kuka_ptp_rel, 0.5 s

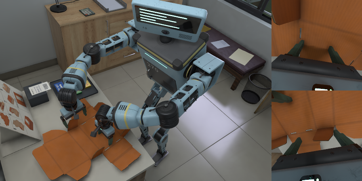R joints 112 10 -98 47 97 -87 -53, 630 -118 64, -10 0 -100, 100 0 -10, 110. L joints 114 12 -108 73 94 -72 61, 560 53 15, 1 0 -100, 1 -100 0, 83. Torso joints 419. Base. Camera 955 610 1081, -52 -48 -71, -73 68 8

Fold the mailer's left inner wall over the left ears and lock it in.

R: PTP_REL {A1 2.56, A2 6.63, A3 1.65, A4 15.17, A5 1.30, A6 -3.09, A7 8.63}
R: GRIP(109.4)
L: PTP_REL {A1 -0.01, A2 -0.04, A3 0.02, A4 -0.13, A5 0.04, A6 -0.03, A7 -0.09}
L: GRIP(84.0)
